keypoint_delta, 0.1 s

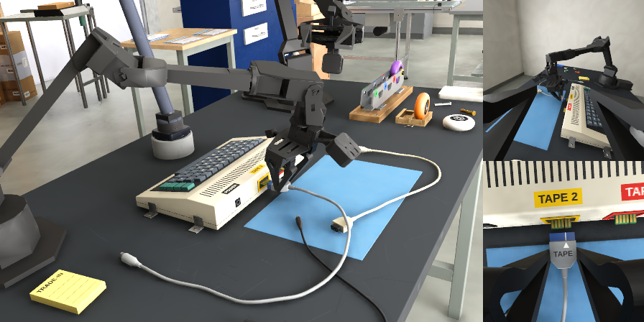R 49 411 807, -24 96 16, 56 1 83, 29. L 157 206 1056, -39 13 -91, -92 -5 39, 66. Camera 442, -3 41 91, 100 8 0

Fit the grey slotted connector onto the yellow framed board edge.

R498500501504500509493500492 L500500500500500500500500500
